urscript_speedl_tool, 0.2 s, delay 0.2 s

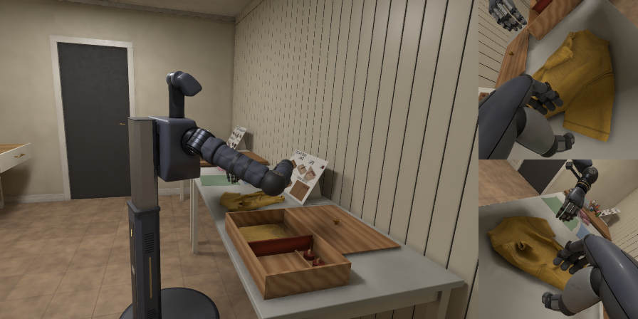R 151 460 1430, -9 96 27, -47 -28 83, 44, tips 15 17 125, 21 77 125, 4 77 125, -12 77 122, -28 79 110. L -32 514 1760, 12 99 -3, -47 8 88, 44, tips 15 -17 124, 21 -76 126, 4 -76 125, -13 -77 122, -28 -79 109. Base. Camera 605, 1 21 98, 100 -4 0

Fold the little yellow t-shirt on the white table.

speedl(in_tool([-0.002, -0.016, -0.011, 0.00, -0.01, 0.00]), a=5) # right
rq_move(138) # right
set_thumb([0.000, 0.000, 0.000]) # right
set_index([0.000, 0.000, 0.000]) # right
set_middle([0.000, 0.000, 0.000]) # right
set_ring([0.000, 0.000, 0.000]) # right
set_little([0.000, 0.000, 0.000]) # right
speedl(in_tool([0.023, 0.015, -0.003, -0.04, 0.05, 0.07]), a=5) # left
rq_move(136) # left
set_thumb([0.000, 0.000, 0.000]) # left
set_index([0.000, 0.000, 0.000]) # left
set_middle([0.000, 0.000, 0.000]) # left
set_ring([0.000, 0.000, 0.000]) # left
set_little([0.000, 0.000, 0.000]) # left
set_base([0.000, 0.000, 0.00])
